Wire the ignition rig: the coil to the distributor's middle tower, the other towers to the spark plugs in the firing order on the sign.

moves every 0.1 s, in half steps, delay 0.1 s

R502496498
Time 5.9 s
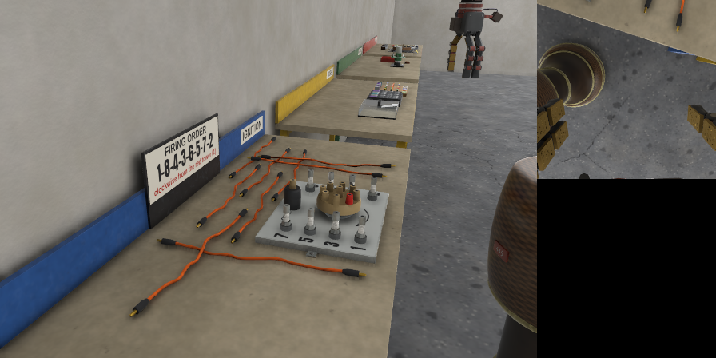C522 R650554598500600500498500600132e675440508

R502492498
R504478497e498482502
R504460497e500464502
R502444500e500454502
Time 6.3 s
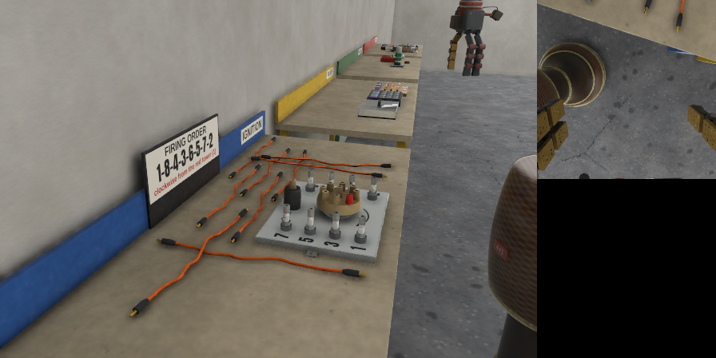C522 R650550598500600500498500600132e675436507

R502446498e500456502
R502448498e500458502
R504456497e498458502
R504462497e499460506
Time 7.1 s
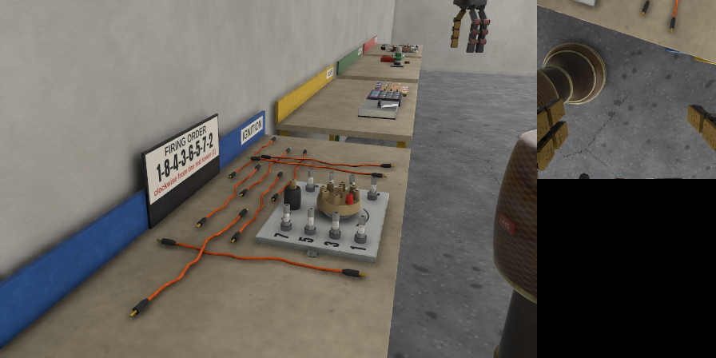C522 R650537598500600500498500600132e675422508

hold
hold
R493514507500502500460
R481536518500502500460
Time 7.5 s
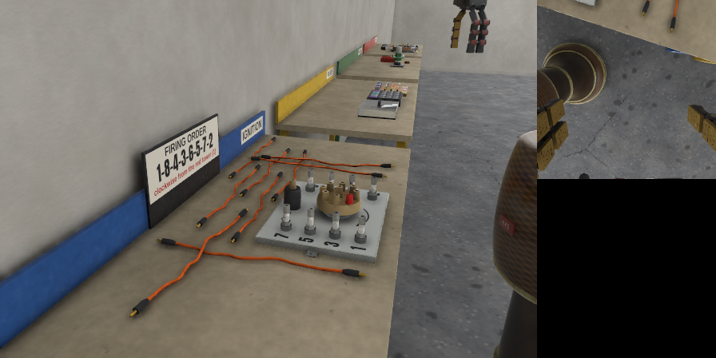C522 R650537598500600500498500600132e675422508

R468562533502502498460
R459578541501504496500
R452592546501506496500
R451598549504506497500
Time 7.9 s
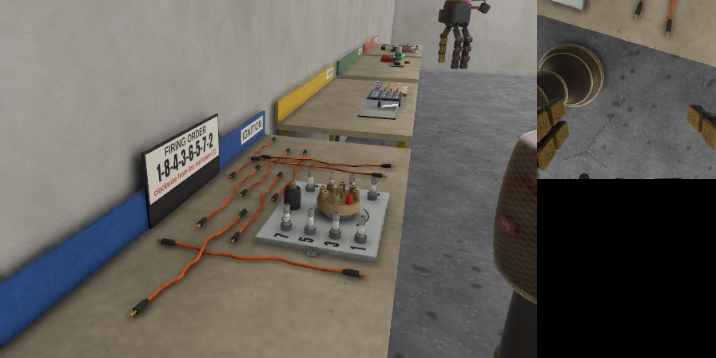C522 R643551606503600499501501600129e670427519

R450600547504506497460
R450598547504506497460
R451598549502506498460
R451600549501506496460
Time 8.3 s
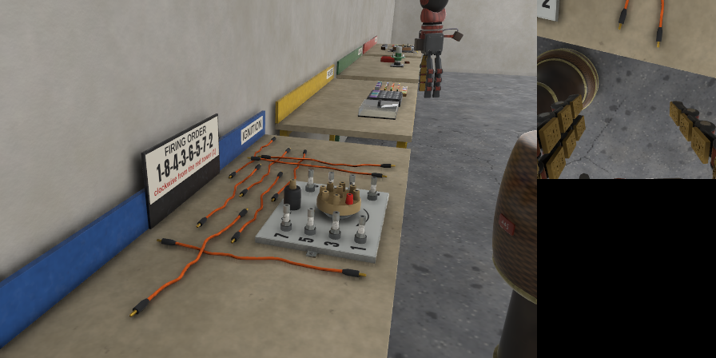C522 R631572617506600500506500600096e660439537

R449602551501506496460
R447602551503506495460
R447600551504506497460
R447598549504506497460
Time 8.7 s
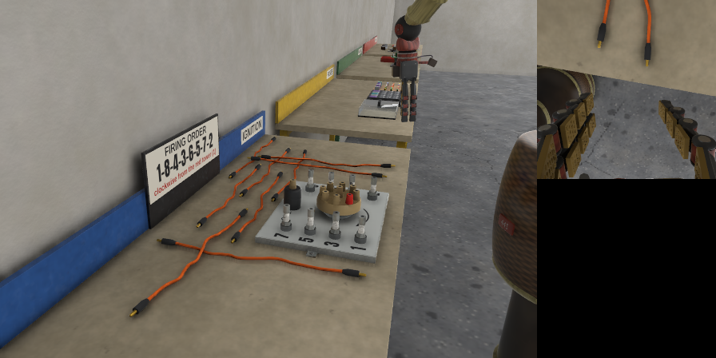C522 R620594629510599499510500599073e649456554

R449596551502506498460
R453596548501506496468
R467590537
R484580522502502500500
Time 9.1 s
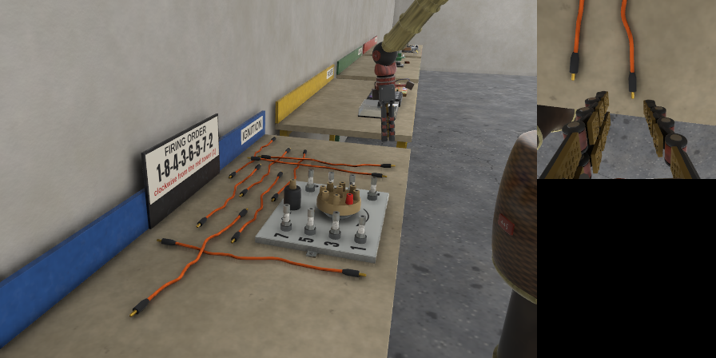C522 R610615639514599498514500599037e639478566

R498558509
R506538501
R505516497
hold
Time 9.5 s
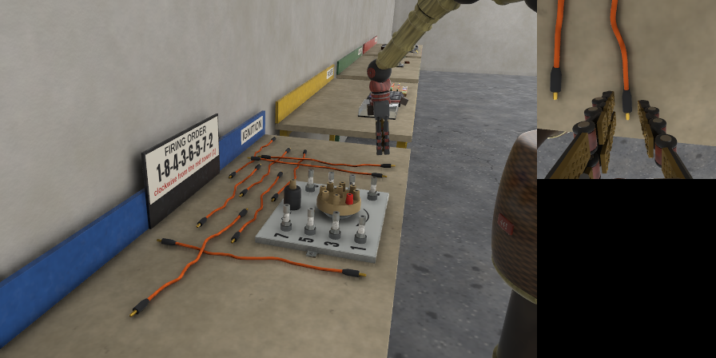C522 R609627641514599498515500599027e636490571

R500496500502500500500
hold
hold
hold
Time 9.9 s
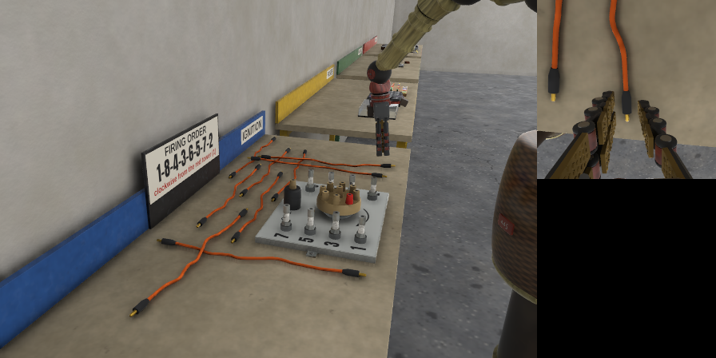C522 R609628642514599499515499599027e635491571

hold
R503494495
R505490495
hold
hold
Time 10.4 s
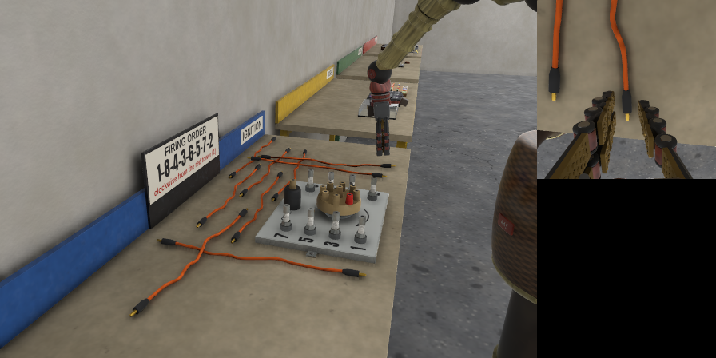C522 R609627641514599499515499599027e636490570

hold
hold
R504508497
R505520497
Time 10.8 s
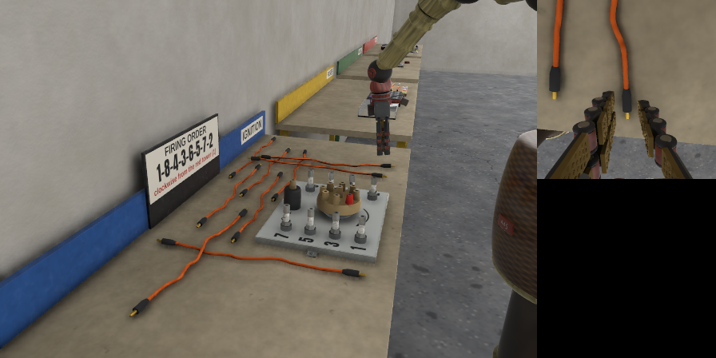C522 R609627641514599499515499599027e636490571

R507534496
R508540498
R510540498
R508534498
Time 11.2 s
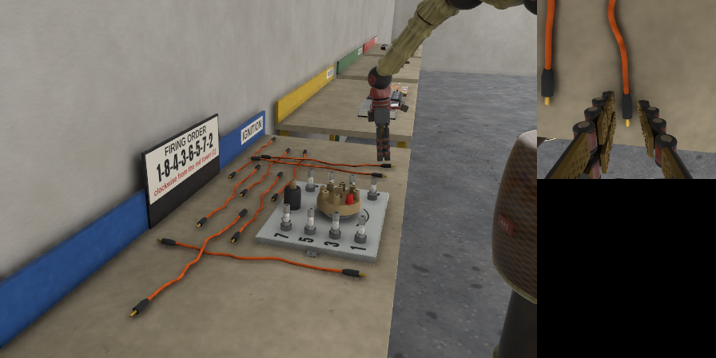C522 R610634641514599499515499599027e635495572

R506522499500498502500
R505514497
R504502497
hold
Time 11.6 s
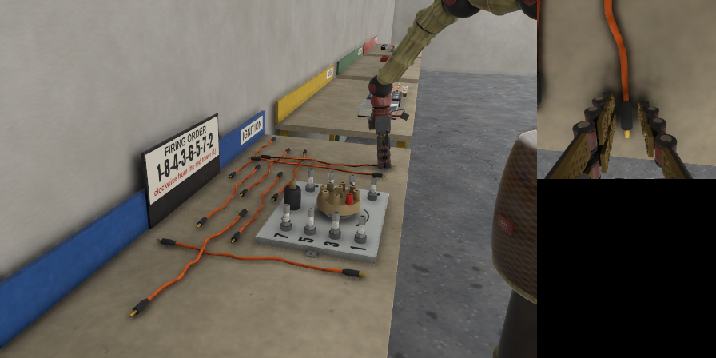C522 R611640641513599499514500599027e635499573

R502498498
hold
R502498498500500500473
hold
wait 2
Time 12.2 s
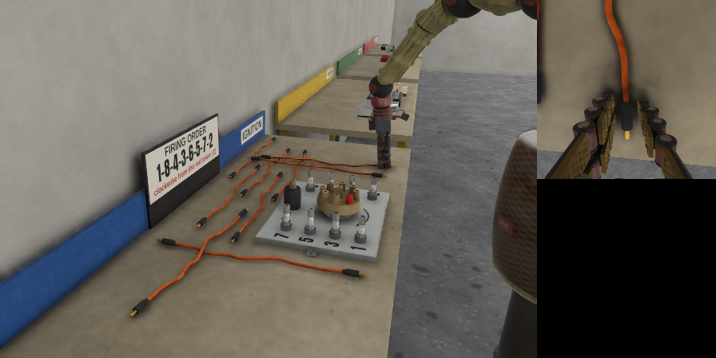C522 R611640641513599498514500599027e635499574

hold
hold
hold
hold
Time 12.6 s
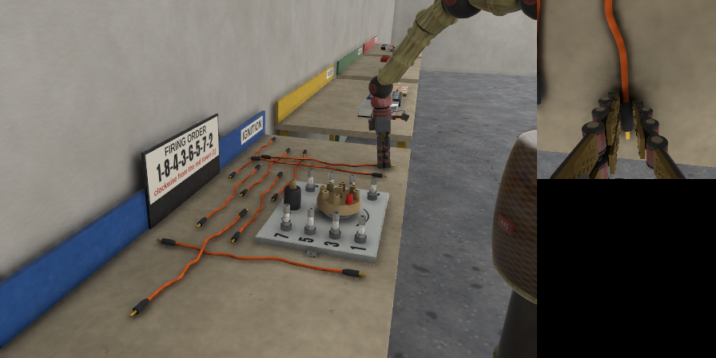C522 R611640641513599498514500599014e635499574

hold
hold
hold
hold
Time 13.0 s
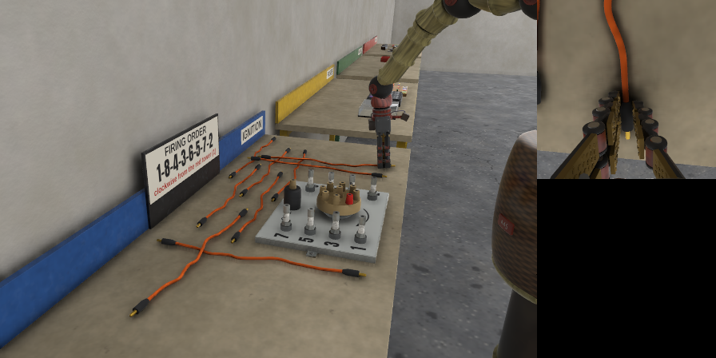C522 R611640641513599499514500599013e635499574

hold
hold
R502472498
R501446496
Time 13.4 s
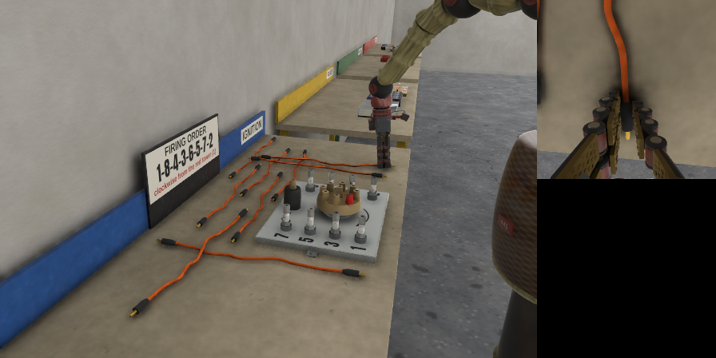C522 R611640641513599498514500599013e635499574

R498416488500498500500
R496402472498496500500
R489392453496492501500
R483392434494488501500
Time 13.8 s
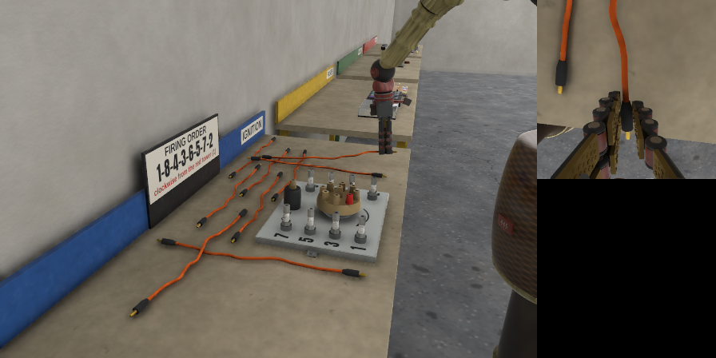C522 R610623638513599499512499599013e637487569

R478396423494486501500
R478398419492486502500
R479400416492486502500
R480400418492486502500
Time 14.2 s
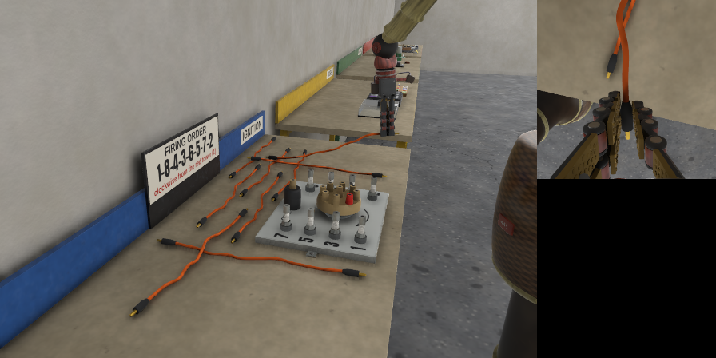C522 R605602622511599497502503600013e637467557

R477400417492484502500
R477398417492484502500
R477398417492484502500
R477400417492486502500
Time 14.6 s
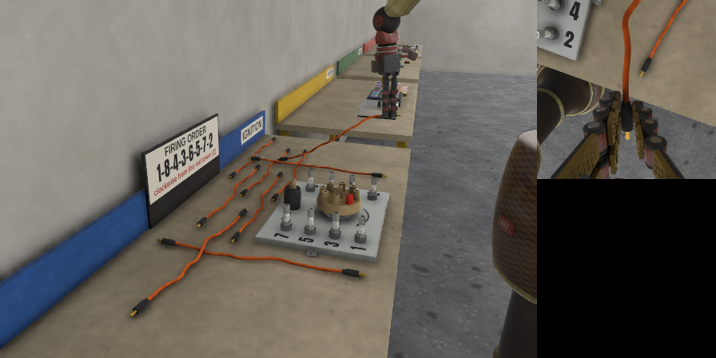C522 R600582605511599495491506599013e640451543

R475402415493486504500
R474404411493486504500
R473410405495486505500
R470418400497488507500
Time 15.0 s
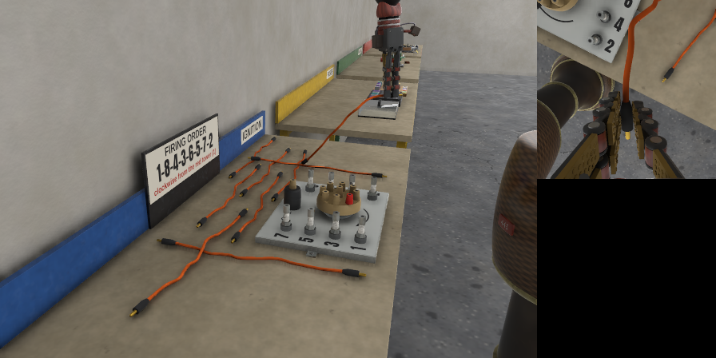C522 R595563588509599492481510598013e644439528

R467430394500490508500
R462440389500492512500
R459452386503494514500
R457462384505494515500
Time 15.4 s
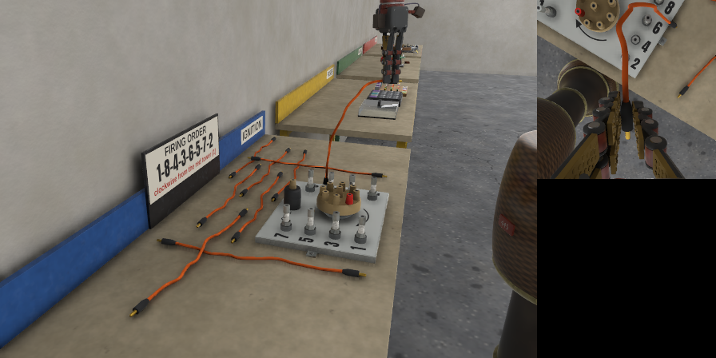C522 R587550566503600494474506596013e650429511

R456476380508496519500
R455486378510498520500
R455494378511500522500
R453496379511500522500
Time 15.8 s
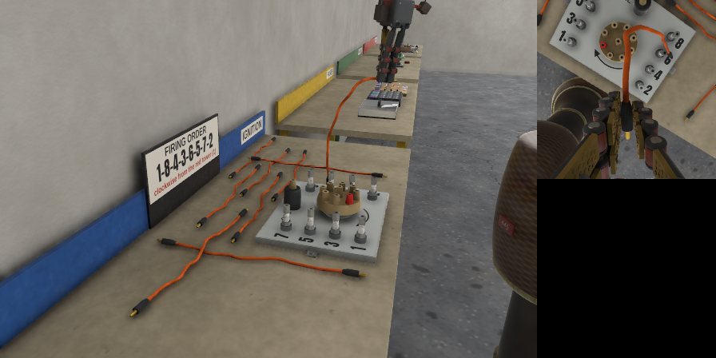C522 R577546542491600502472495596013e659424496

R451498379511500522500
R451498379513500522500
R451500379513500522500
R453500379511500522500
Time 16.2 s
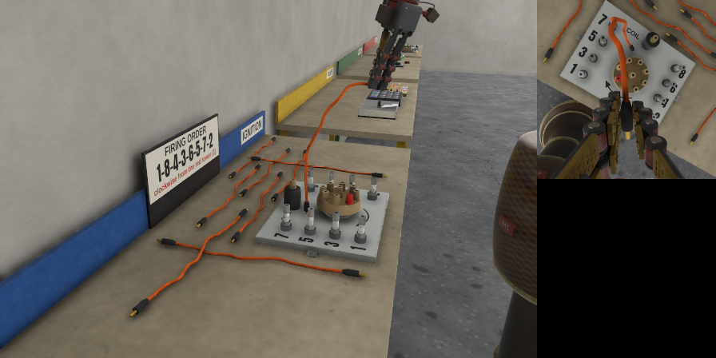C522 R567546518477596512474481595013e666422486

R453502379511500522500
R451500379511500524500
R451500379511500524500
R451500379511500524500
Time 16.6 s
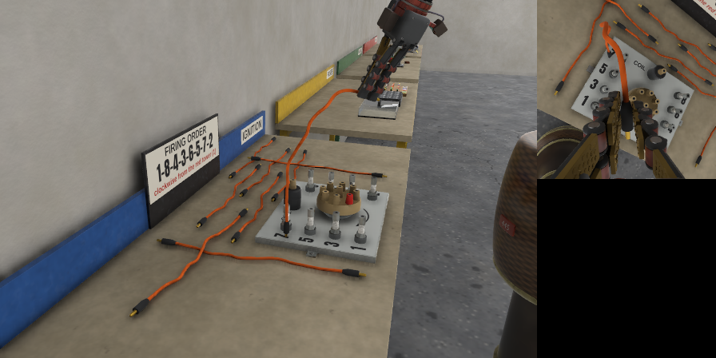C522 R556547493463590522479469592013e667423481

R451500379511498522500
R451502379511498522500
R452502381513500522500
R452506383513502526500
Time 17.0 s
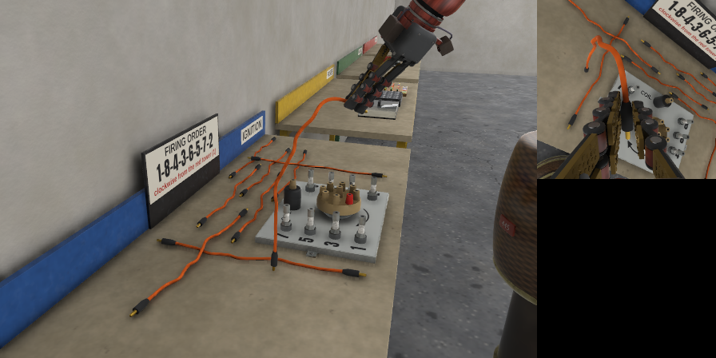C522 R546548469450581530484457589013e662429474

R453516389515506532500
R456528403518514539500
R468544443519522545500
R483556487518528549500
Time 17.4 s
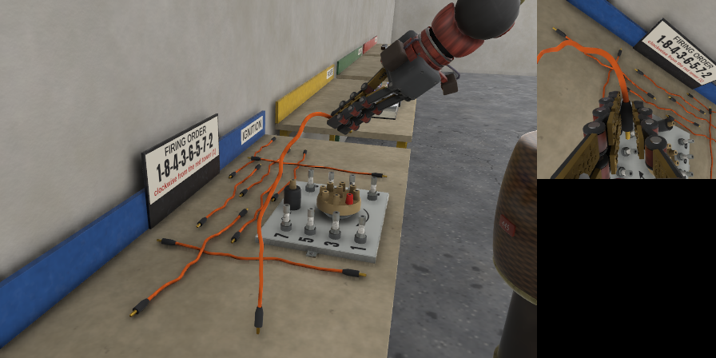C522 R535552447437563545503444583013e650439461

R501566536514532550500
R514568571512536549500
R522570589512538549500
R523572595511540547500
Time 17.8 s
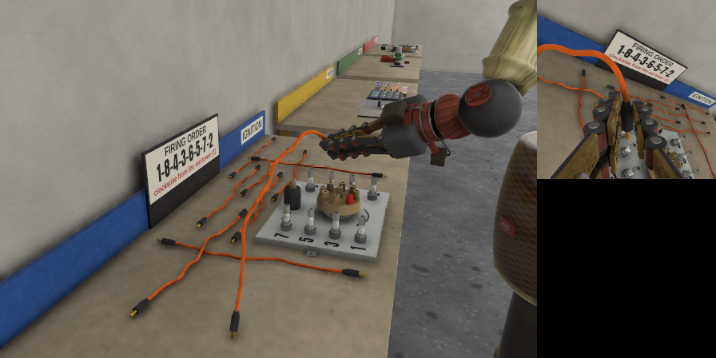C522 R536566455434535566541443571013e637458448

R523574595511542547500
R522574598509542547500
R522576600509540547500
R524576599509540545500
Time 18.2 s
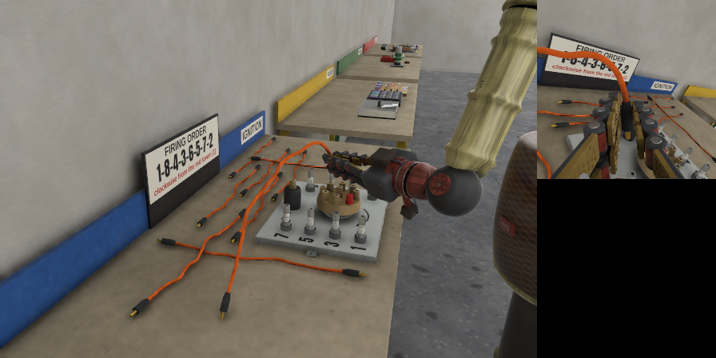C522 R539582474450510586576458549013e623482442

R527584593498538543500
R526590580485534540500
R524584558474526532500
R520570539470518524500
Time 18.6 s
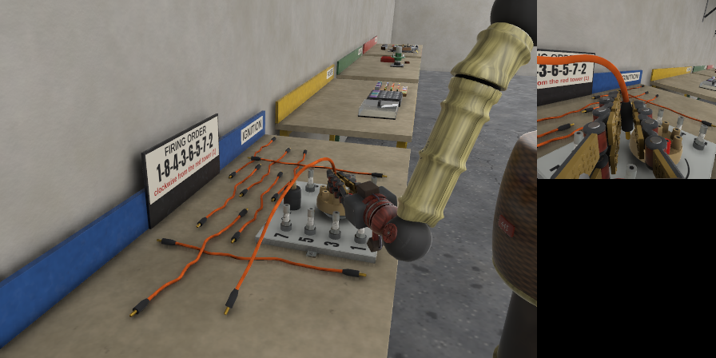C522 R544600492473501596595485527013e610506445

R515550522473510518500
R511536514482506512500
R506516509489504506500
R503504505
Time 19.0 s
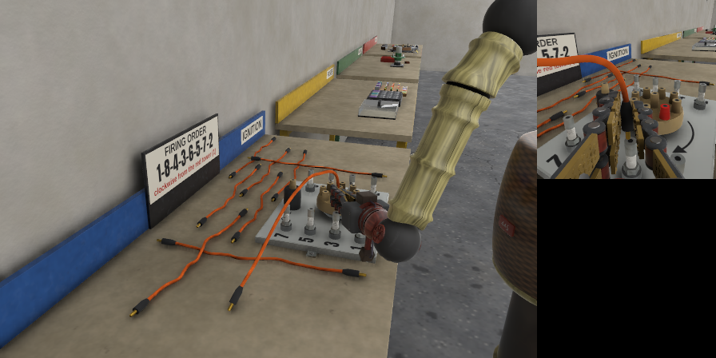C522 R547611496480513597598500521013e608510448

hold
hold
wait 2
R501498504
R501498506
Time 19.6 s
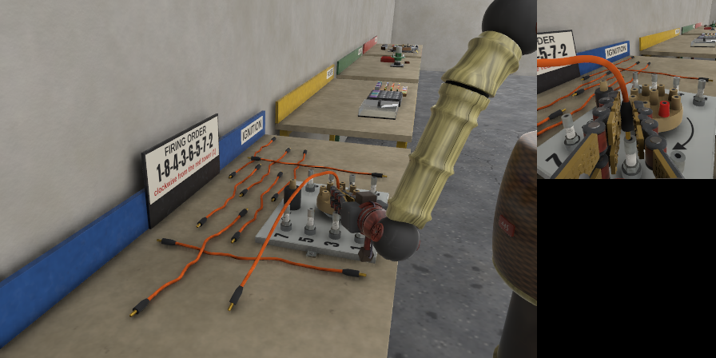C522 R547611496480514597598501520013e608510449

R501498506
hold
hold
R505500505509500502500
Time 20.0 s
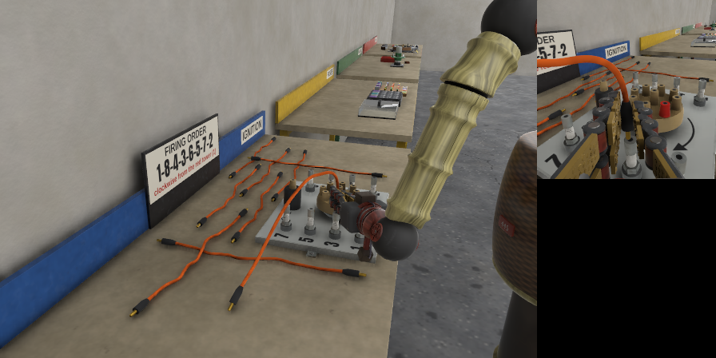C522 R546611497480514597598501520013e608510449

R506504509515500505500
R506506509
R501504506
R503506504
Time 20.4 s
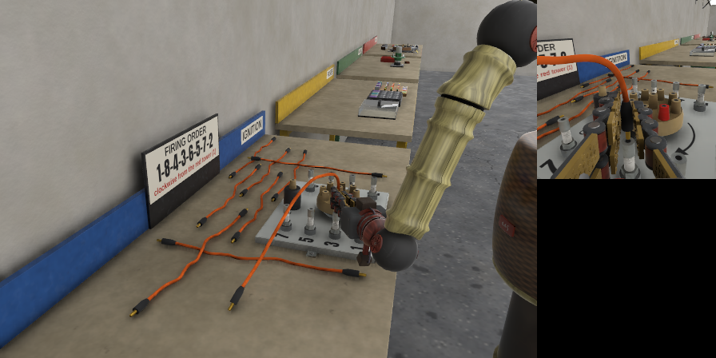C522 R547613498480507598598501520013e607516448

R504510501
R502510502
R502510502
R502508502
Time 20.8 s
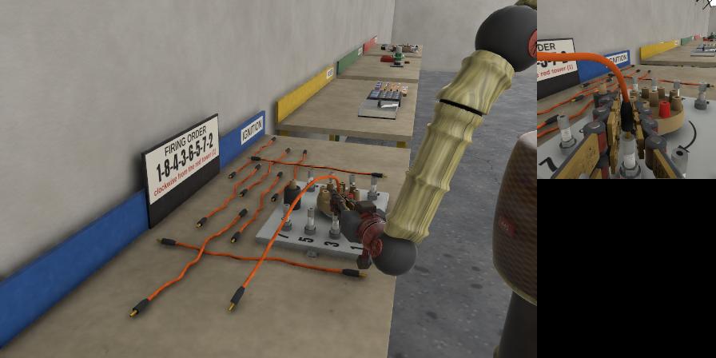C522 R547615498480506598598501520013e606518448

hold
hold
hold
hold
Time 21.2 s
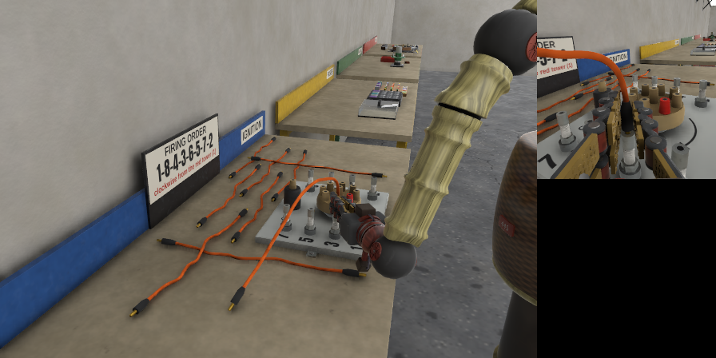C522 R547616498480506598598501520013e606519448

R503510504
R503522504498500498500
R501524506496500499500
R501520506
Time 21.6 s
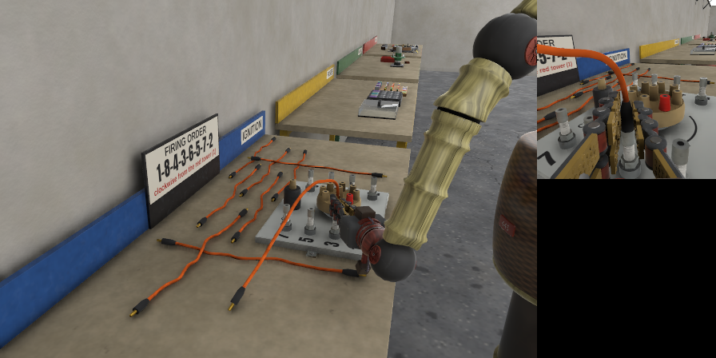C522 R547618498480506598598501520013e606520448

hold
hold
R503506504496498499500
R502496502
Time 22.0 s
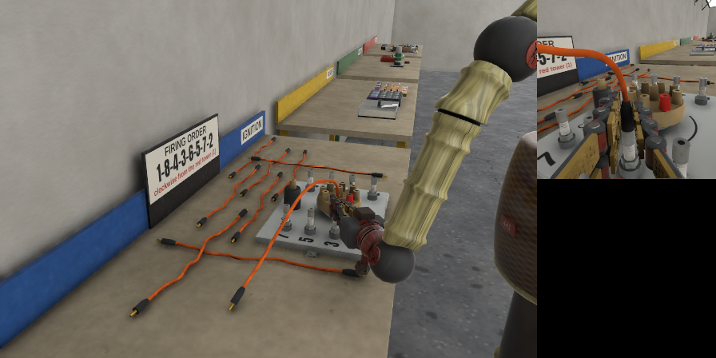C522 R547618498480505598598502520013e605522448

R502494502498500498500
hold
hold
hold
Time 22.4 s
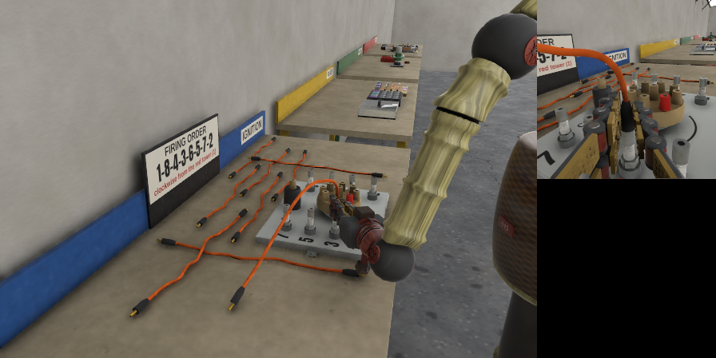C522 R547618498480507598598501520013e606520448

R504494501498500500514
hold
hold
hold
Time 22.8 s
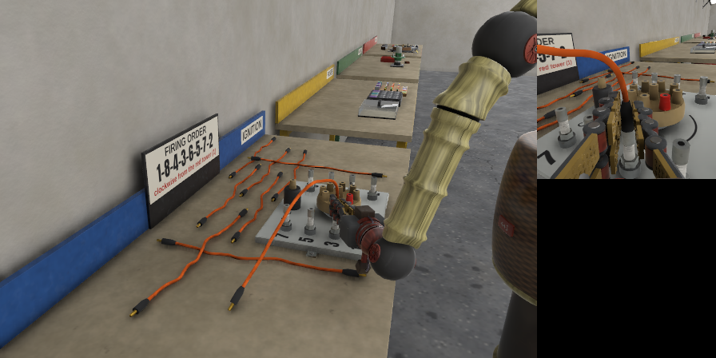C522 R547618498480507598598501520013e606519448

hold
hold
hold
hold
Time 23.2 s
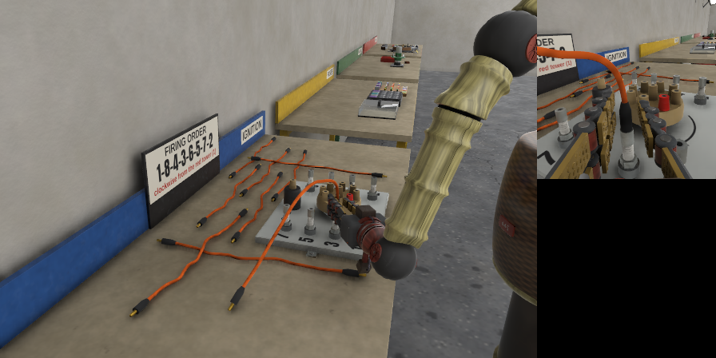C522 R547617498480507598598501520027e606519448

hold
hold
R507486482
R510474457
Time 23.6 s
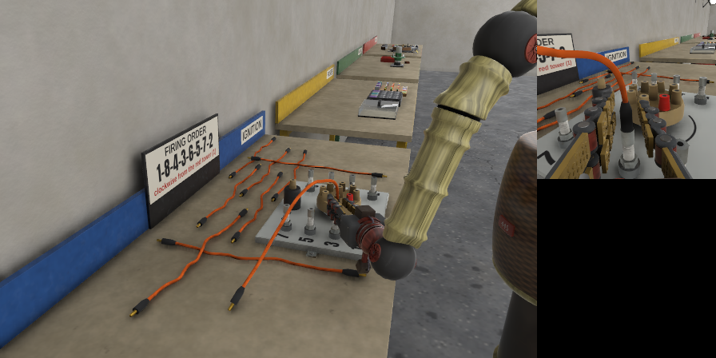C522 R547617498480507598598501520027e606519448

R513458430494502501500
R512448416485506499500
R500440416469512496500
R487438423452518495500
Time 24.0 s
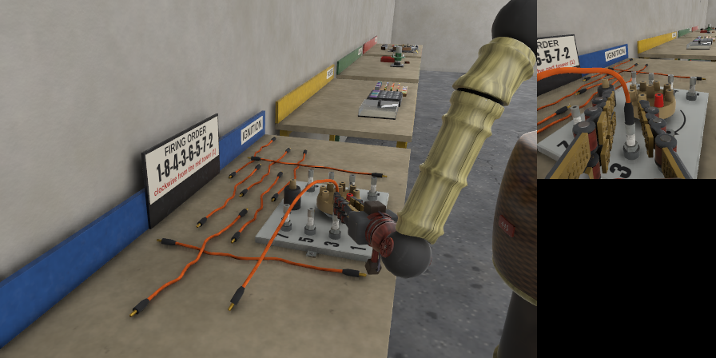C522 R549609482482514597598502518027e610512442

R476440431444524495500
R468448433442528495500
R453462430442530497500
R440472422445534501500
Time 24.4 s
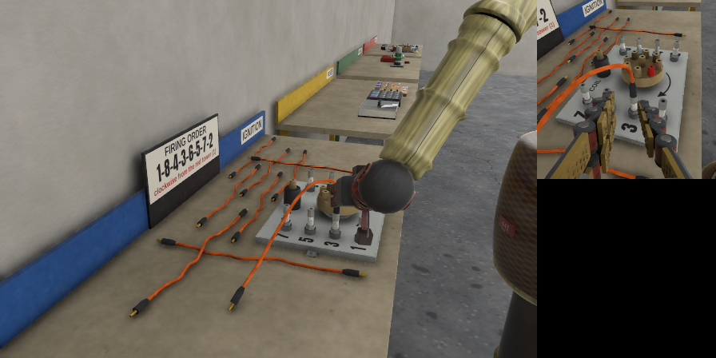C522 R543598467498550586600503501027e613493442

R425488419450540506500
R413502420453544507500
R402516426453544511500
R396522437454542515500
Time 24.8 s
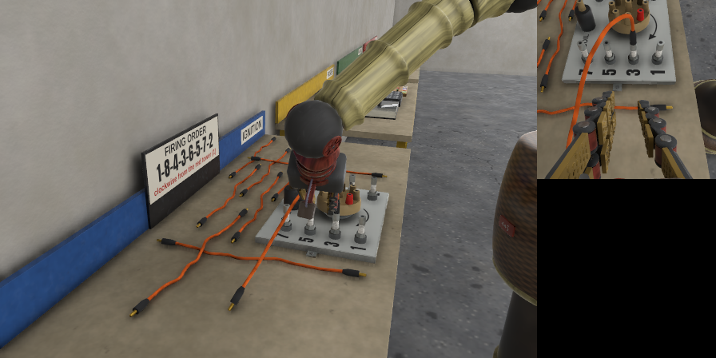C522 R526597450517577562596502472027e603493444

R397532453453540520500
R395538466452536526500
R394544480453534530500
R398548490453532530500
